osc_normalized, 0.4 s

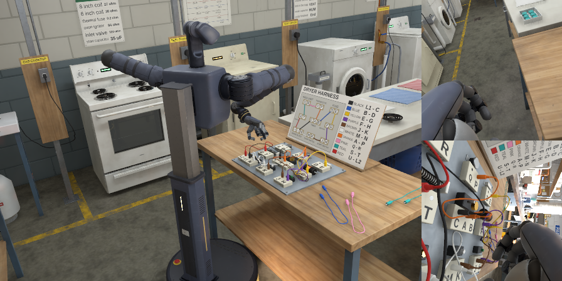R 235 -200 126, -64 -37 -68, 48 -88 2, 13, tips 17 27 106, 17 67 108, 6 43 74, -10 40 66, -21 39 59. L 320 432 271, -6 -34 -94, -99 17 0, 14, tips 17 -27 106, 17 -67 108, 6 -44 74, -10 -40 66, -22 -39 60. Base. Camera -1265 -1106 865, 72 58 -38, 60 -80 -8

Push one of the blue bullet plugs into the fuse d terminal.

[0.283, -0.501, 0.093, 0.240, -0.386, 0.087, 0.72, 0.000, 0.000, 0.000, 0.000, 0.000, 0.000, 0.000, 0.000, 0.000, 0.000, 0.000, 0.000, 0.000, 0.000, 0.000, 0.000, 0.000, 0.000, 0.000, 0.000, 0.000, 0.70, 0.000, 0.000, 0.000, 0.000, 0.000, 0.000, 0.000, 0.000, 0.000, 0.000, 0.000, 0.000, 0.000, 0.000, 0.000, 0.000, 0.000, 0.000]
